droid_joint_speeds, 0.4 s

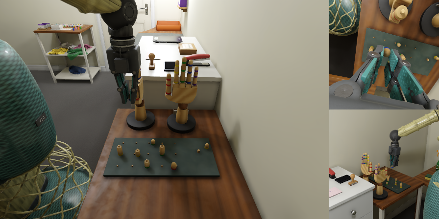R joints 162 18 35 116 -29 -62 138, 573 -65 228, 1 -1 -100, 100 -4 1, 14. Torso joints 420. Base. Camera 674 -525 506, 2 81 -58, 100 -1 2

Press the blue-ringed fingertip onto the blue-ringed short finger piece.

[0.02, -0.21, 0.26, -0.41, 0.24, -0.35, 0.05, 1.00, -0.001, 0.000, 0.000, 0.000]
